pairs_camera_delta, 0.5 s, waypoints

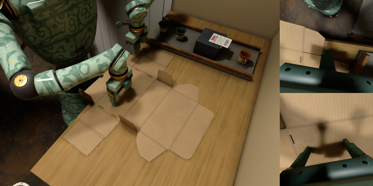R -76 6 807, 0 59 80, 51 -69 51, 100. L -13 -204 942, 1 60 80, 56 -67 49, 0. Base. Camera 669, 0 -59 -81

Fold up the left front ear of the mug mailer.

R: position x=+0 y=+3 z=+4 rotation rx=-0.5 ry=-0.3 rz=+0.4 grip=+1 | L: position x=-3 y=+8 z=+22 rotation rx=+0.3 ry=-0.2 rz=+0.1 | base forward=+0 left=+0 turn_left=+0.0
